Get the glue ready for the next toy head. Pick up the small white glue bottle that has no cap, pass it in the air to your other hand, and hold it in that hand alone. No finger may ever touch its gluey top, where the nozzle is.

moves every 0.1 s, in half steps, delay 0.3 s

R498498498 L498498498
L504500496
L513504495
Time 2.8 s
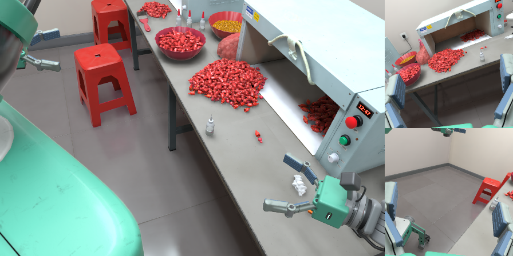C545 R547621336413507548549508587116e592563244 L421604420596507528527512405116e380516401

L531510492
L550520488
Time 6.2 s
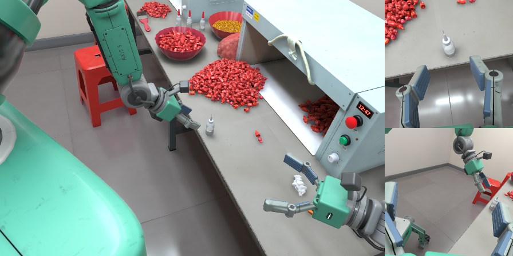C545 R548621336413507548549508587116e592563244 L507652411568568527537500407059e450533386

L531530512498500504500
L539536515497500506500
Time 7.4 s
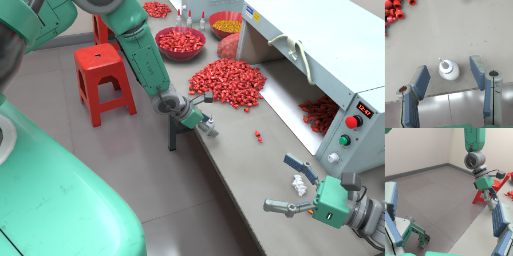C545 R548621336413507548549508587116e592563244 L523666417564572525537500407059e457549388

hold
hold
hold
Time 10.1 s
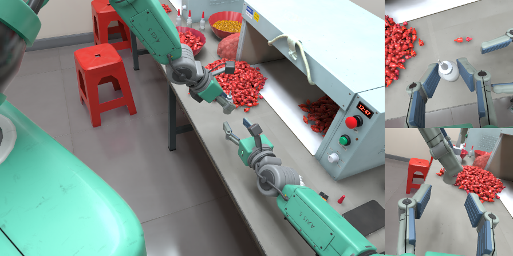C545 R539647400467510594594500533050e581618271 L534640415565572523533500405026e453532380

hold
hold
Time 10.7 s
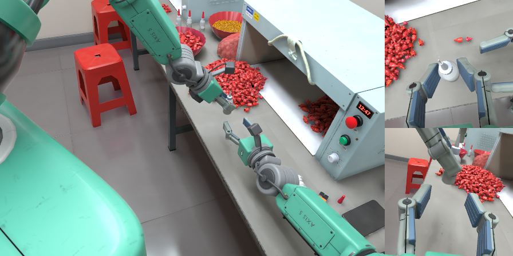C545 R539647400468510594595500532050e581618272 L534640415565573523533500405026e453532380

R476494548
R481496540
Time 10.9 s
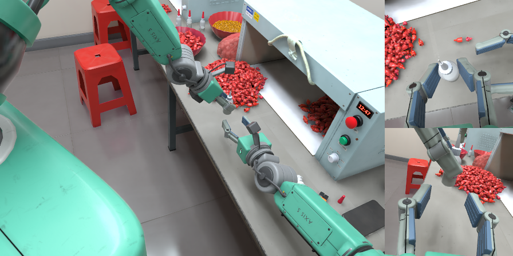C545 R538647403468510594595500532050e580618274 L534640415565573523533500405026e453532380

R486494531e488490537
R487494521e493484529
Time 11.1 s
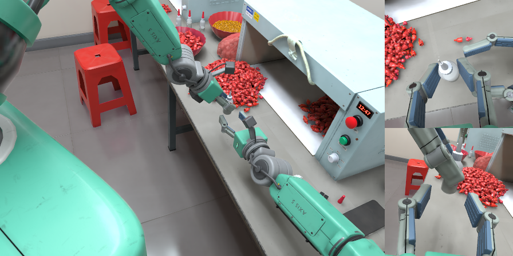C545 R536647408468510594595500533050e578618279 L534640415565573523533500405026e453532380

Re496490516
R496496502
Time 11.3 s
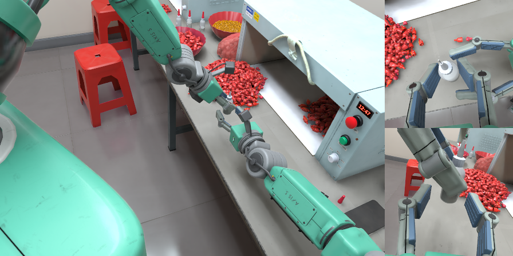C545 R534647413468510594595500533050e576618284 L533640415565573523533500405026e453532380

hold
R496496498500502500468
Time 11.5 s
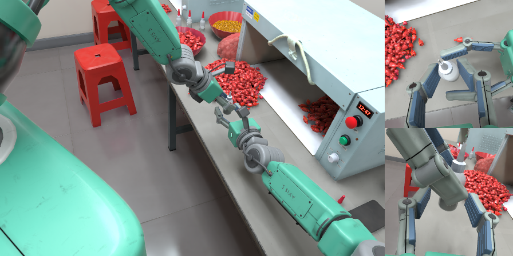C545 R533646415468510594595500533050e575617287 L534640415565573523533500405026e453532380

hold
R494496497500500500500
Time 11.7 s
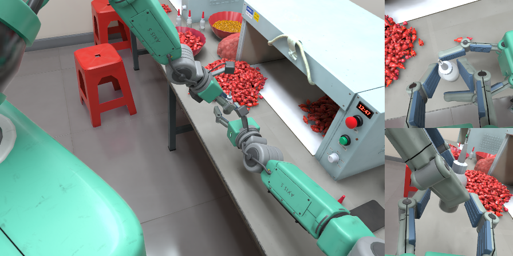C545 R533647416468510594595500532050e575616287 L533640415565572523533500405026e453532380

hold
hold
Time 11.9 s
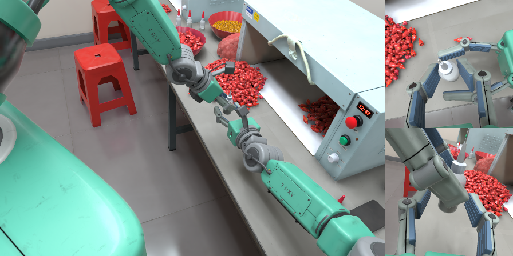C545 R533647416468510594595500532050e575616287 L534640415565573523533500405026e453532380

hold
hold
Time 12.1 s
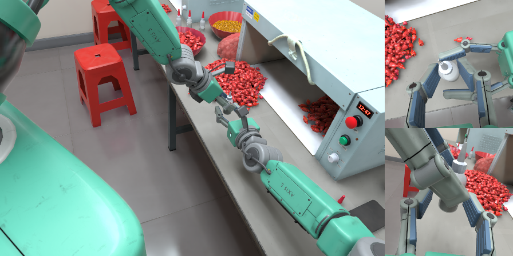C545 R533647416468510594595501532035e575616287 L534640415565572523533500405026e453532380

hold
hold
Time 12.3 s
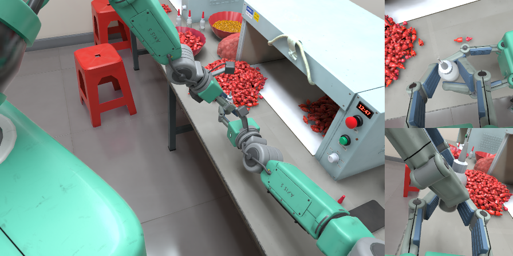C545 R533647416468510594595501532021e575617287 L534640415565573523533500405026e453532380

L498498500500500500524
hold
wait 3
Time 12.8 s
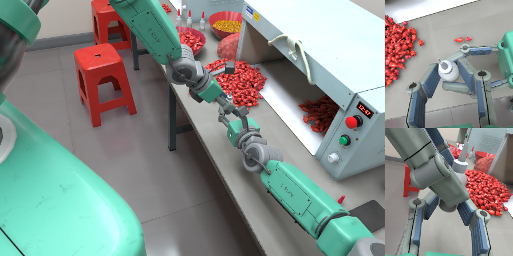C545 R533647416468510594595501532021e575617287 L534640415565573523533500405027e453532380

hold
L496496498
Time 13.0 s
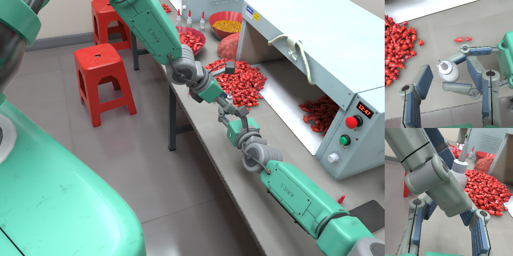C545 R533647416468510594595501532021e575617287 L534640415565573523533500405050e453532380

L490490497
L485482494
L473468491
L461456487
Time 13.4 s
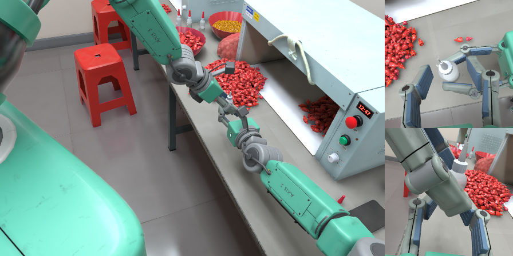C545 R533647416468510594595501532021e575617287 L534640415565573523533500405050e453532380

L450442482
L442436479500500500530e458442477
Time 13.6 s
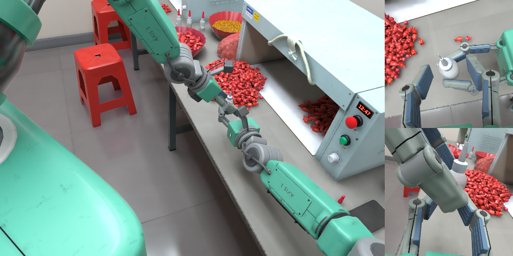C545 R533647416468510594595501532021e575617287 L532639415565573523533500405050e452530379

L446440482e458448477
L455450485e459460489
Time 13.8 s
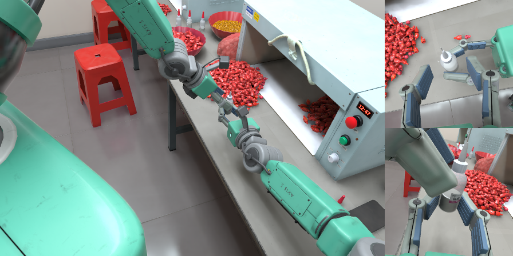C545 R533647416468510594595501532021e575617287 L528634413565572523533500405050e449525378

L469464490e466474498
L479478493e479486504
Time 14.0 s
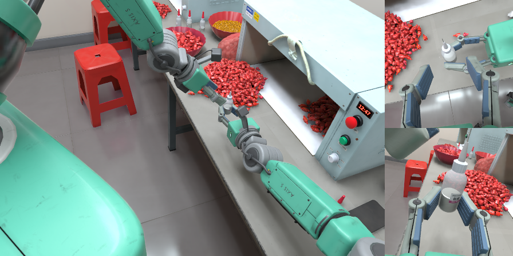C545 R533647416468510594595501532021e575617287 L522627411565572523533501405050e444518374

L488488497e491496507
Le497502508
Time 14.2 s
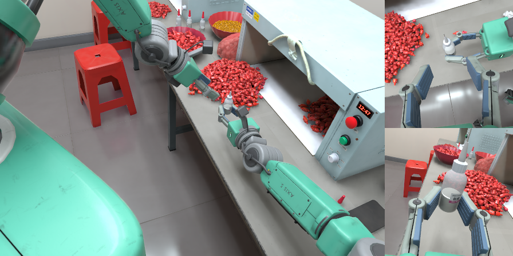C545 R533647416468510594595501532021e575617287 L517622409565572523533501406050e440513372

hold
hold
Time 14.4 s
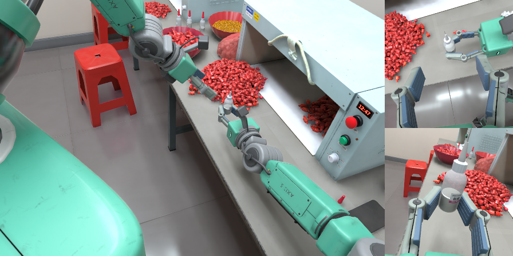C545 R533647416468510594595501532021e575617287 L515619409565572523533501406080e437511371

hold
hold
